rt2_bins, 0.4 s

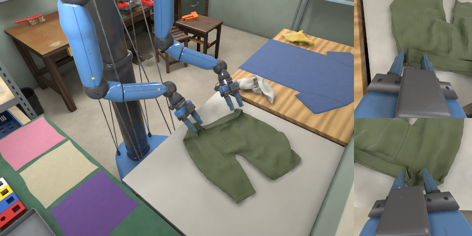R 373 20 211, 69 5 -72, 7 -100 0, 50. L 468 251 213, 71 -33 -63, -43 -90 0, 46. Base. Camera 769 -619 1047, -44 54 -72, 80 60 -3

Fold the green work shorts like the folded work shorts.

0 128 114 159 126 156 127 120 120 137 159 143 160 145 119 128 128 128
